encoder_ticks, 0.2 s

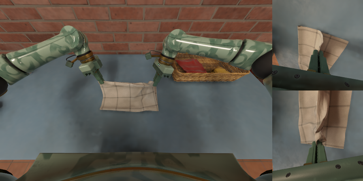R joints 97 33 -95 92 138 -96 -16, 472 -101 107, -28 25 -93, 95 22 -23, 3. L joints 85 44 -75 96 136 -112 -4, 480 186 117, -24 -26 -94, 97 -5 -23, 3. Torso joints 273. Base. Head 0 56. Camera 164 0 496, 56 0 -83, 0 -100 0
3151,2420,970,3096,3619,959,1868,3,3012,2554,1191,3136,3600,773,2000,3,273,0,0,2048,2049,2685

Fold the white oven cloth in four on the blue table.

3125,2385,978,3007,3648,918,1789,1,3002,2518,1187,3062,3603,759,1965,0,273,0,0,2048,2049,2685
